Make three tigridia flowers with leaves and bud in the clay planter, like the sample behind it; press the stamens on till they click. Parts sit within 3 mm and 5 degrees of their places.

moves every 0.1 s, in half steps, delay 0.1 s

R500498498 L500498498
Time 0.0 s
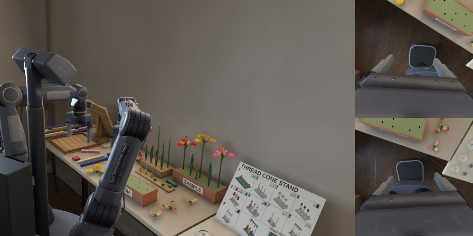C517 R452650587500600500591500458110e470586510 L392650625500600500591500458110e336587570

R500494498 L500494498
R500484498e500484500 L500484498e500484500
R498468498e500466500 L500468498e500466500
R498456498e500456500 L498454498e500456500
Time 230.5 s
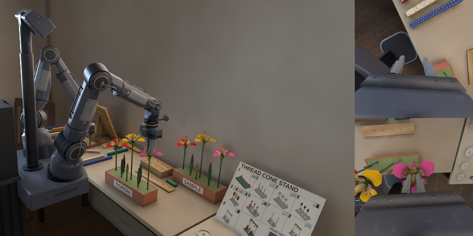C517 R478657618501600502571501430011e424561573 L383683682499600500597501522050e340559680

R502502498498500496510
hold
hold
hold
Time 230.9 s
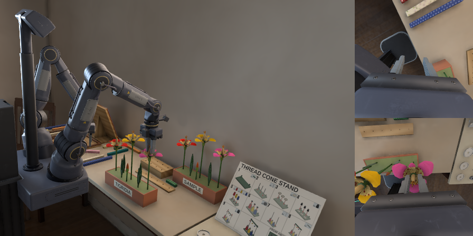C517 R479657618502600501571499430021e425561573 L383683682499600500597501522050e340559680

hold
R496498500500500500500
hold
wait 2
R498480498
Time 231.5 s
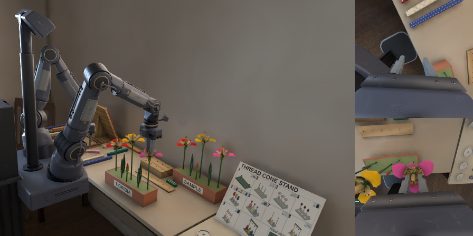C517 R479657618502600501571499430021e424561573 L383683682499600500597501522050e340559680

R498460498
R496444500
R492436504500500500540
R480426520500500502540
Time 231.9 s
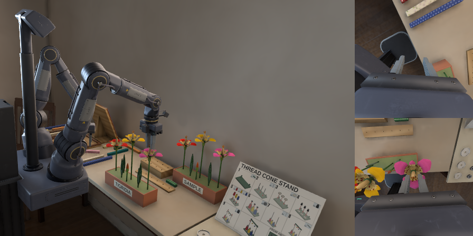C517 R479650618502600501571499430021e422560570 L383683682499600500597501522050e340559680

R467420539500500502540
R455418553498500502540
R451424557498500502540
R453438557500500502540
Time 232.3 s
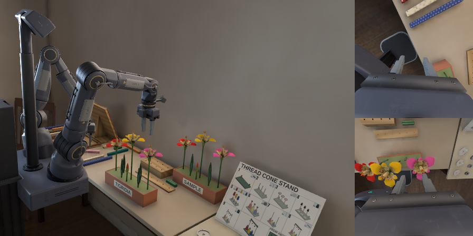C517 R472633625501600501571500430052e419560568 L383683682499600500597501522050e340559680

R459454551500500502536
R471468537
R480480522
R490490510
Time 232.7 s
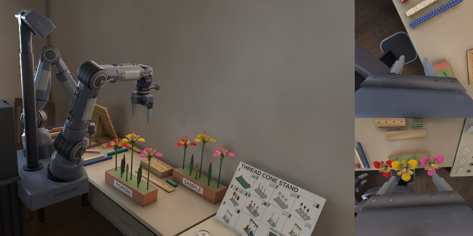C517 R464622636500600500571500430100e420559571 L383683682499600500597501522050e340559680

R496496502
hold
hold
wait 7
R484510508500500500460
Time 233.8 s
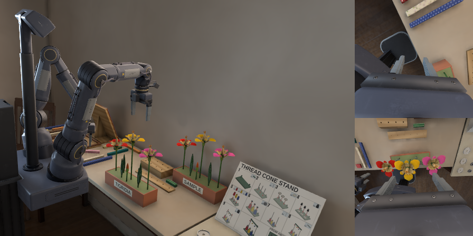C517 R463621638500600500571500430100e420559572 L383683682499600500597501522050e340559680

R466524521500500500460
R447540537500500502460
R433550547
R427558552502500502500
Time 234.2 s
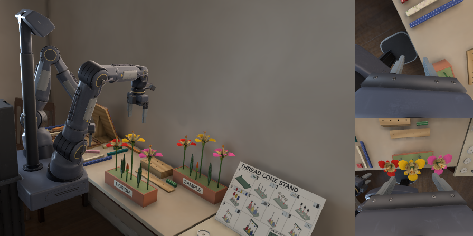C517 R457626642500600500571500430100e420559574 L383683682499600500597501522050e340559680

R425562552502498502460
R429566550502498502460
R435566547502500502464
R445562539
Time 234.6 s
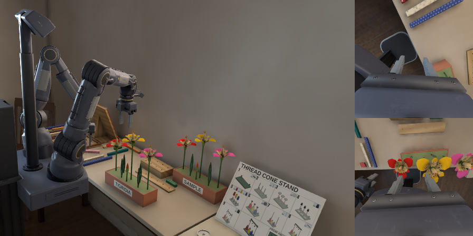C517 R442640654498600501572502431060e422559581 L383683682499600500597501522050e340559680

R457552531
R470540521
R482526510502498500500
R492514502
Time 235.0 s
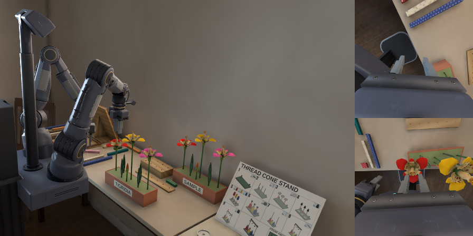C517 R432653662498600501572502430024e423560591 L383683682499600500597501522050e340559680

hold
hold
hold
hold
hold
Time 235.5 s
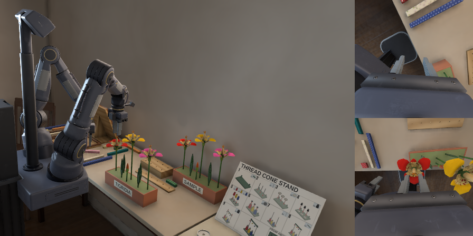C517 R431654662498600502572503431024e423560591 L383683682499600500597501522050e340559680

hold
R498510500
R498522500
R498530500
R500532498
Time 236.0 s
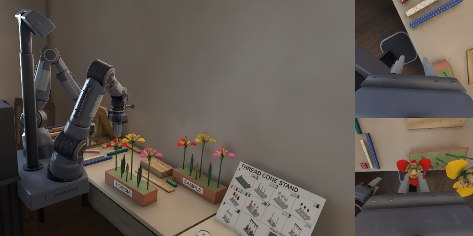C517 R431657662498600502572503431024e423561592 L383683682499600500597501522050e340559680

R500532498
R498530498
R498526498
R498518500
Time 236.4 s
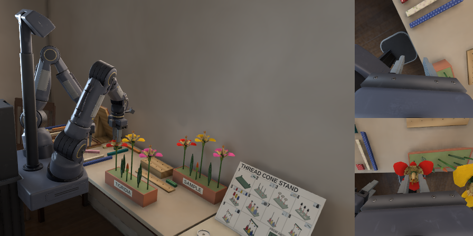C517 R431664662498600502572503431024e425562596 L383683682499600500597501522050e340559680

R498510498
hold
hold
R498498500500500500476
hold
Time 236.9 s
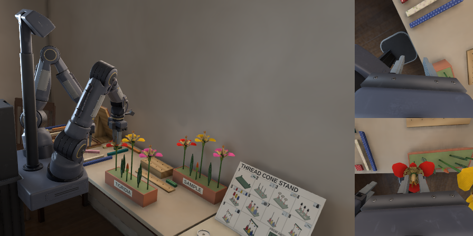C517 R431666662498600502572503431024e425562597 L383683682499600500597501522050e340559680

hold
hold
hold
hold
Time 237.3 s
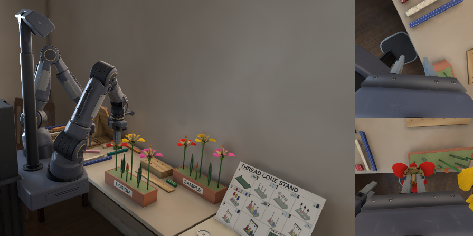C517 R431666662498600502572503431012e425562597 L383683682499600500597501522050e340559680

R500498496
R500494498
R500490498
hold
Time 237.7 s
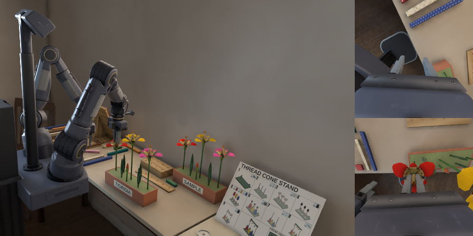C517 R431666662498600502572503431011e425562597 L383683682499600500597501522050e340559680

hold
hold
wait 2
R502500500498496496509
R504500502496492492500
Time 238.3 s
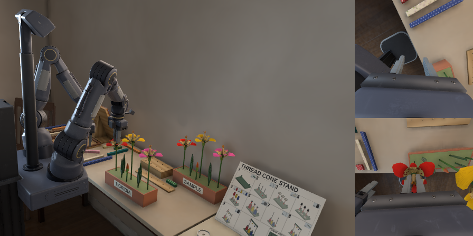C517 R431665662498600502573503432011e425562597 L383683682499600500597501522050e340559680

R502502502496494494500
hold
R500502496498500496509
R500500496498500498510
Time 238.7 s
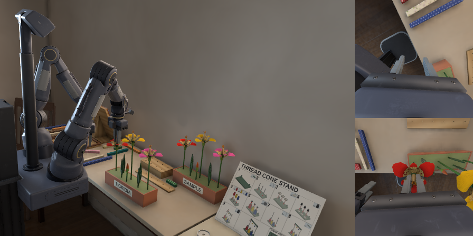C517 R432666663500600500575500434012e425562598 L383683682499600500597501522050e340559680

R500500498500500498509
hold
R498498498500500500500
hold
hold
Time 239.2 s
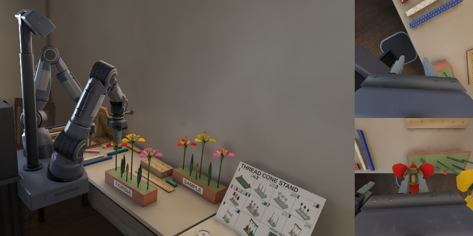C517 R432666662501600500575499434021e425562599 L383683682499600500597501522050e340559680

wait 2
R498482498
R498464500
R498450500
R498444498
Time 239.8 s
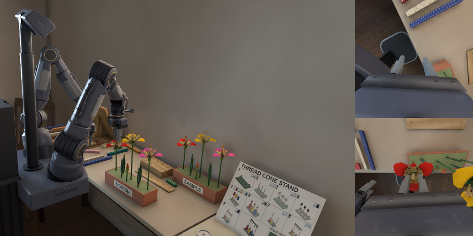C517 R432661663501600500575499434021e424561595 L383683682499600500597501522050e340559680

R498430500
R500416498500500500540
R514412488500500500540
R531416475500500500540
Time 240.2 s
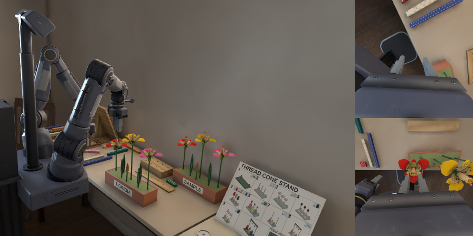C517 R432647663501600500575499434021e422560590 L383683682499600500597501522050e340559680

R547424461500500500540
R557434453500500500540
R565444449500500500540
R567454447500500500540
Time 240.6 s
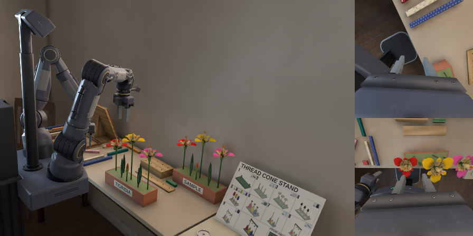C517 R441630655501600500575500434051e421559581 L383683682499600500597501522050e340559680

R559466453498500500539
R551474459
R535482473
R520488484
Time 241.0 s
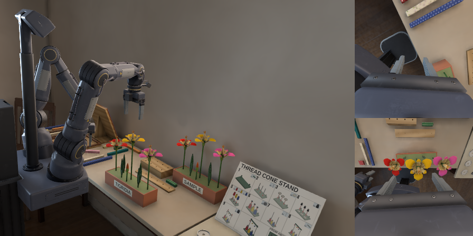C517 R455622645500600500575500434100e420559575 L383683682499600500597501522050e340559680

R508494492
hold
hold
hold
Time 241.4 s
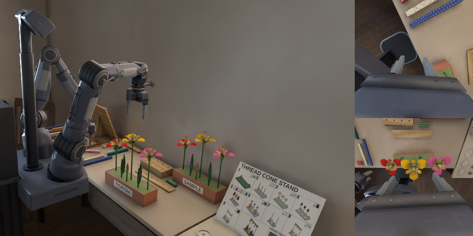C517 R458621643500600500575500434100e420559574 L383683682499600500597501522050e340559680

hold
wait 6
R486510506502500500460
R472522517502500500460
R457538529500502502460
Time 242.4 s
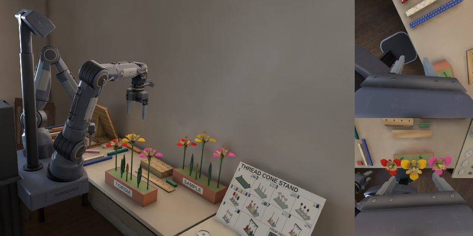C517 R457622644500600500575500434100e420559574 L383683682499600500597501522050e340559680

R443552537500502502500
R435560541502502502460
R435562541504504502460
R437566541502504502464
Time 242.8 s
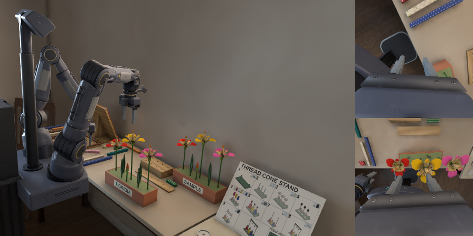C517 R446633651499600500574501433060e421559578 L383683682499600500597501522050e340559680

R445568537502502502500
R455564529
R464554521502502502500
R478536512
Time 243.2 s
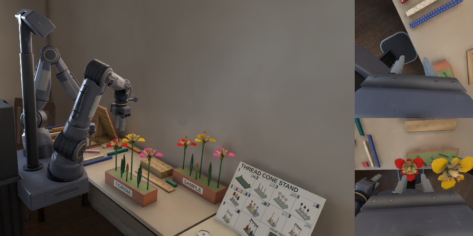C517 R433649660498600502573503431025e423560589 L383683682499600500597501522050e340559680

R488524506
R494512502
hold
hold
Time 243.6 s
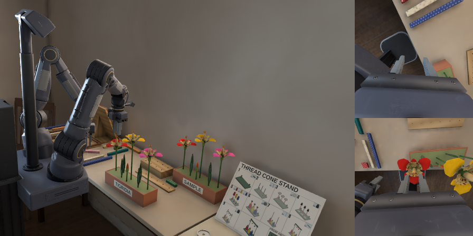C517 R431654662497600502572503431024e423560591 L383683682499600500597501522050e340559680

hold
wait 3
R498510498
R498522498
R500530500
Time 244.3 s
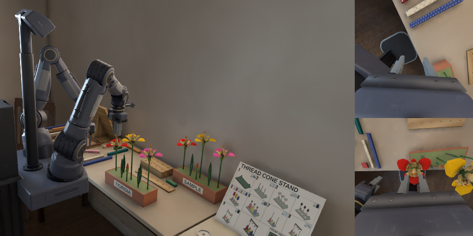C517 R431655662497600502572503431024e423560591 L383683682499600500597501522050e340559680

R500532500
R498532498
R498532498
R498526498
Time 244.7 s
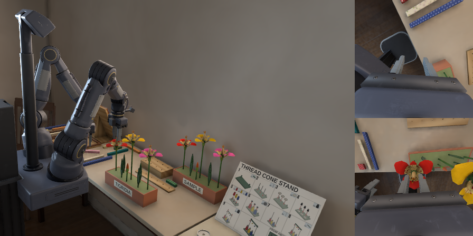C517 R431664662497600502572503431024e425562596 L383683682499600500597501522050e340559680

R498518498
hold
R500502498
R500500498502500500476
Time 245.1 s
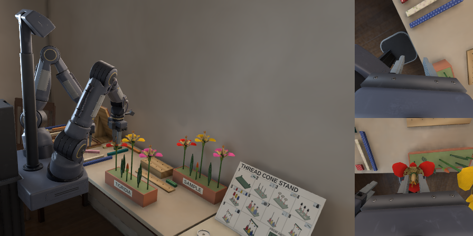C517 R431666662497600502572503431024e425562597 L383683682499600500597501522050e340559680

hold
hold
R498498500
hold
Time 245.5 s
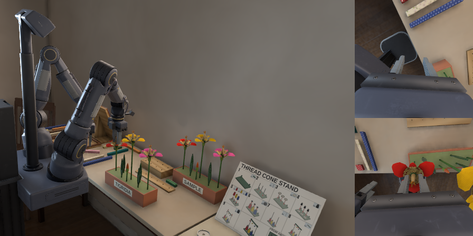C517 R431666662497600503572504431020e425562597 L383683682499600500597501522050e340559680

hold
hold
R498494498
R498490498
